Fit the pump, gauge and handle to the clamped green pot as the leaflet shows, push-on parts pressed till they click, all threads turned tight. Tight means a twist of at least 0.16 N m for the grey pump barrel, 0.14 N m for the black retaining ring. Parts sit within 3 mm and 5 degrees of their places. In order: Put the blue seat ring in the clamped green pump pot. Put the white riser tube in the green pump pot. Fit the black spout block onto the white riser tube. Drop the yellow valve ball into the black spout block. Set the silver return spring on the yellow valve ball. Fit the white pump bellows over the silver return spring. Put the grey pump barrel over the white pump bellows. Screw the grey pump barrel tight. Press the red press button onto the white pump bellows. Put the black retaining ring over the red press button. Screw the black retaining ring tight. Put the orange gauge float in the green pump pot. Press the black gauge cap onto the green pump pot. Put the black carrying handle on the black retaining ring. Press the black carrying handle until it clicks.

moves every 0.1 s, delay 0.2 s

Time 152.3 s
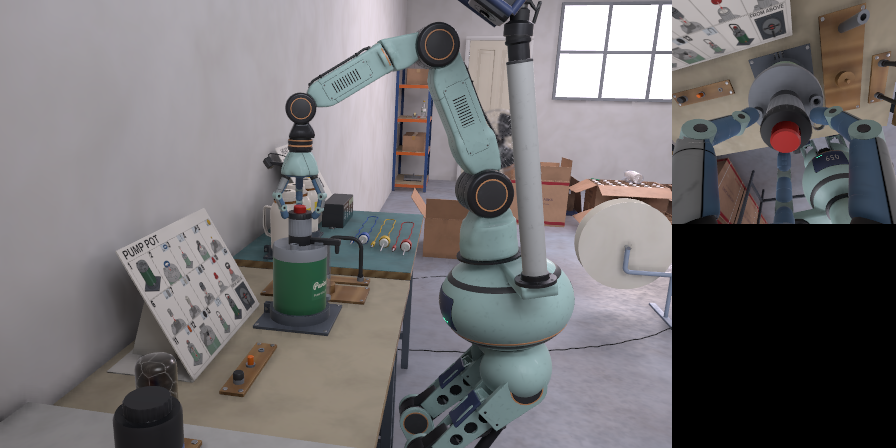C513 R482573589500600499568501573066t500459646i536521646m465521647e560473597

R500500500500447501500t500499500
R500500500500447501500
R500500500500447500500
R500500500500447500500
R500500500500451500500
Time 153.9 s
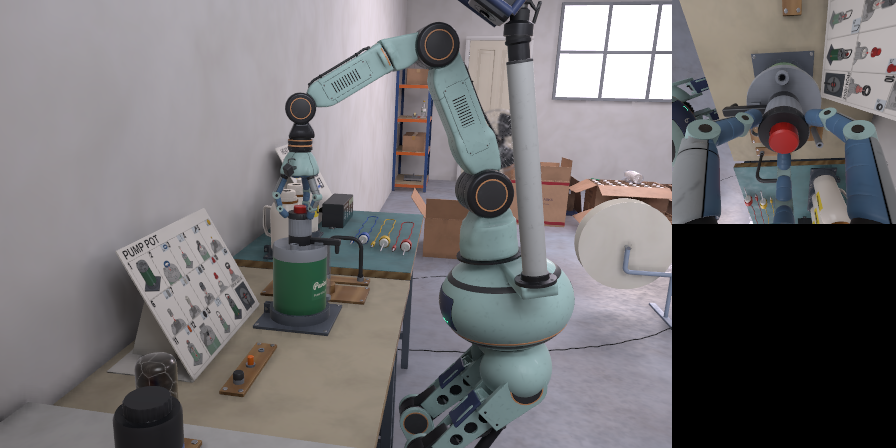C513 R482573589500600499428501570057t500464647i530518647m466520647e560473597

R500500500500503500500t500509497i489493496m514491496
R500500500500520500500m513492496
R500500500500538500500
R501500500500547500500i489495497
R501500499500547500500
R501500499500535500500
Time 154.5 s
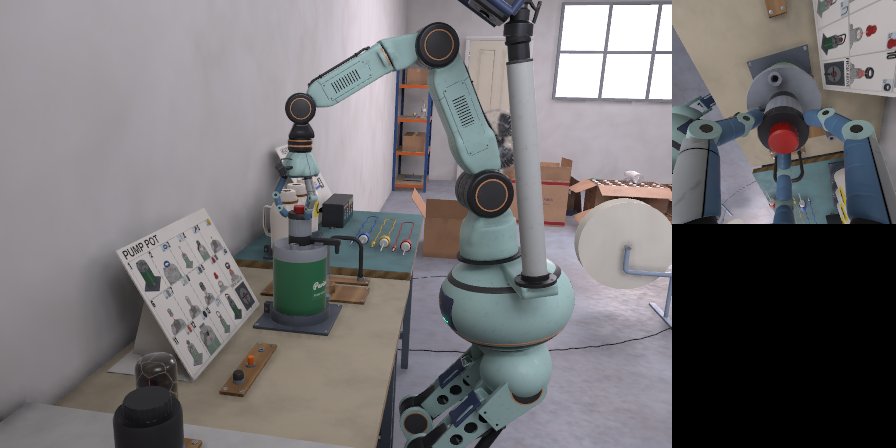C513 R482573589500600499460501592054t500465646i530516646m469519646e560473597

R500500499500523500500
R500500499500517500500
R501500499500516500500
R501500499499516500500i488494496m511490496
R501500499499517499500
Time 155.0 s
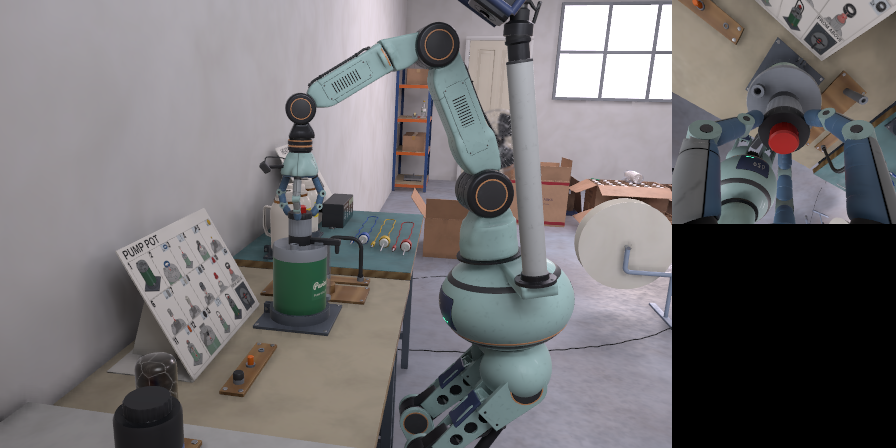C513 R482573589500600500513500599054t500466646i530517646m469520646e560473597

R500500499500517499500
R500500499500517500500i486496496m509489497
R501500499500517500500
R501500499500516500500
R500500498500512500500
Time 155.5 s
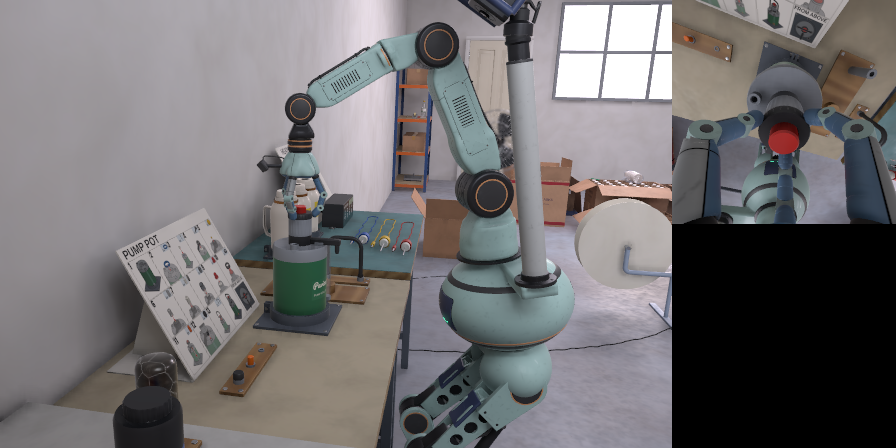C513 R482573590500600499544501590054t500466646i531516646m470520646e560473597

R500500498500508500500i486498496m508488497
R500500499500506500500
R500500499499506500500
R500500499499506500500
R501500498500506500500i485498496
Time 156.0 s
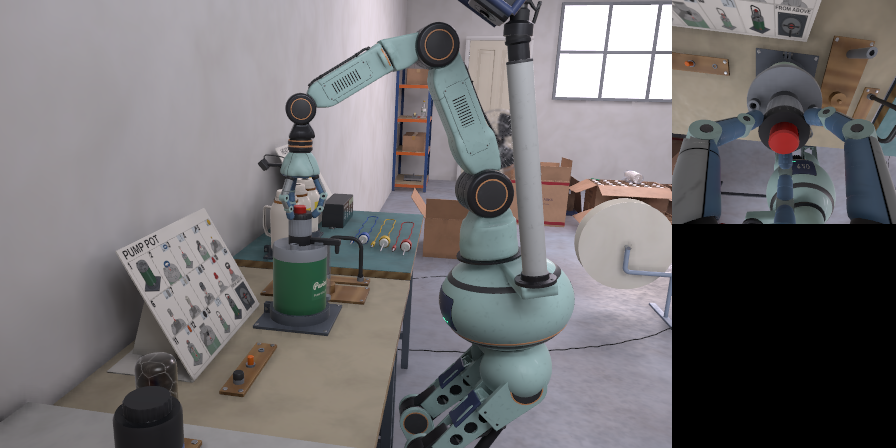C513 R482573590500600499559500581054t500466646i531516646m470520646e560473597

R501500498500506500500
R500500499500506500500i485499496m507487496
R500500499500506500500
R500500499500498500500
hold
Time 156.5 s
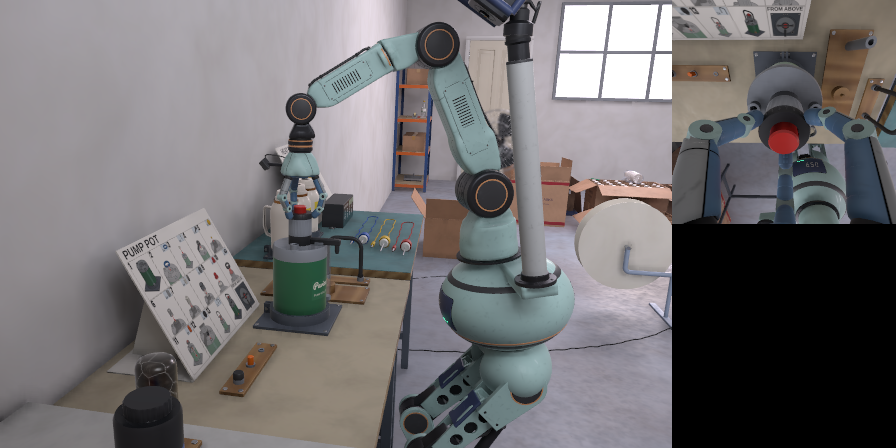C513 R482573590500600499567500574054t500466646i531516646m470520646e560473597

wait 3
Rt500504499i491499498m506493498
Rt500501500i498500500m501499500
Rt500498500i501501500m498501500
Rt500496500i503502500m496501500
Rt500496500i503502500m496501500
hold
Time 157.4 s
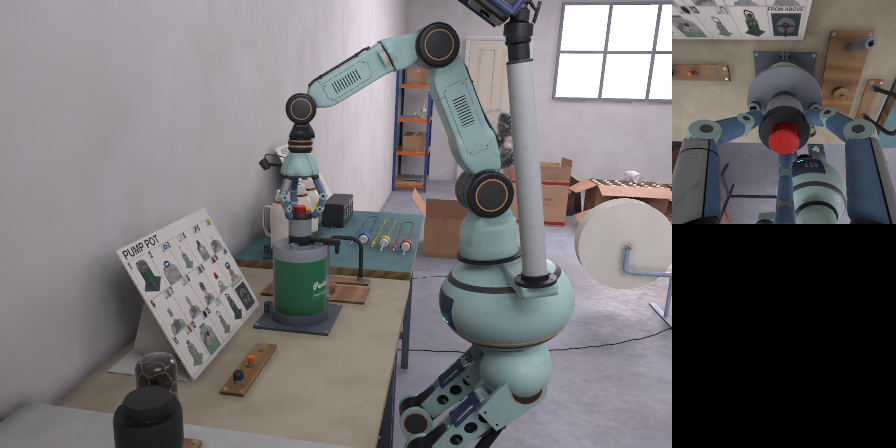C513 R482573589500600499565501576058t500464646i532518646m468521646e560473597

Rt500498500m499500500
Rt500498500i501501500
R500496500i501501500
R500488500i501501500
R500480497500498501500t500509500i492495500m507495500
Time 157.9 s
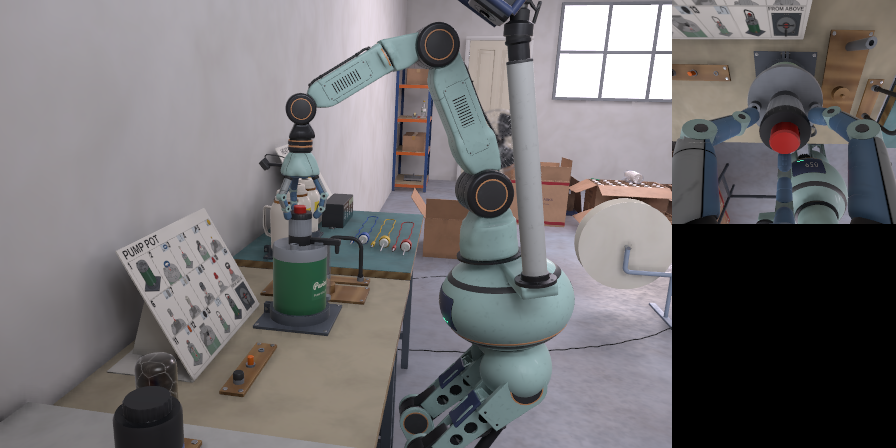C513 R482572589500600499565501576065t500460646i535520646m465521646e560473597

R498475489499492503500t500511500i490494500m510494500
R495478481499486506500t500511500i490494500m510494500
R493485474499481511500t500511500i490494500m510494500
R493492471498479515500t500506500i495497500m506496500
R494495471497479517500t500512496i484491493m516490493
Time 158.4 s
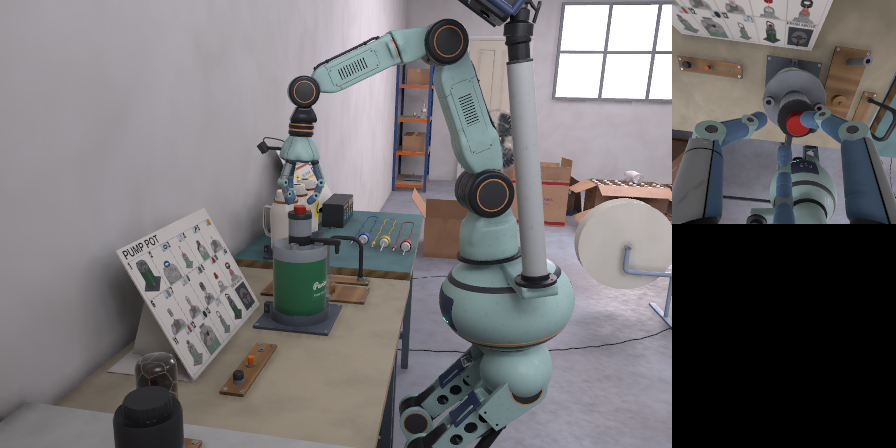C513 R479562582490600498549507587039t500473646i524514646m476514646e566470597

R495498473497480517500t500504500i496498500m504498500
R494501474498480518500t500508498i489494496m510494496
R494507474499480517500t500497502i504502503m496502503
R494516472501477517500t500507497i490494495m510494495
R492524470504475515500t500497502i505503503m495503503
